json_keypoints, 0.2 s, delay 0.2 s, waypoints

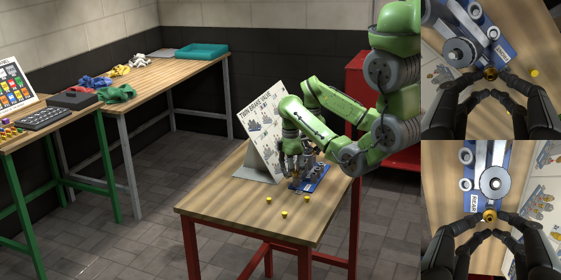R 421 -187 65, -1 -1 -100, 99 16 -1, 24, tips 17 -21 146, 18 19 146, -18 9 146, -18 -6 146. L 429 21 65, 0 0 -100, -72 69 0, 25, tips 20 21 145, 18 -20 147, -18 -9 145, -18 7 146. Base. Camera -114 1402 882, 49 -77 -41, -86 -50 -9
{"right": {"points": [421.6, -186.5, 185.0, 399.2, -190.8, 65.2, 442.7, -183.7, 64.9], "thumb": [17.1, -20.9, 145.5], "index": [18.4, 19.2, 145.6], "middle": [-18.4, 9.4, 146.2], "ring": [-18.4, -6.3, 146.4]}, "left": {"points": [429.3, 21.7, 184.7, 413.0, 37.0, 64.6, 445.7, 5.6, 64.8], "thumb": [20.0, 21.0, 145.2], "index": [18.4, -20.3, 146.7], "middle": [-18.4, -8.5, 145.4], "ring": [-18.4, 7.0, 145.9]}, "base": [0.0, 0.0, 0.000]}

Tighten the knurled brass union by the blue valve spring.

{"right": {"points": [421.4, -186.9, 184.7, 391.9, -191.8, 64.9, 449.4, -182.3, 64.5], "thumb": [18.1, -28.4, 146.0], "index": [18.4, 24.7, 146.1], "middle": [-18.4, 23.0, 146.5], "ring": [-18.4, -23.1, 147.1]}, "left": {"points": [428.0, 20.2, 184.6, 409.5, 38.7, 64.5, 448.1, 1.9, 64.7], "thumb": [18.2, 24.6, 146.5], "index": [18.4, -24.3, 146.1], "middle": [-18.4, -22.8, 146.4], "ring": [-18.4, 22.9, 146.9]}, "base": [-0.1, -0.5, -0.001]}
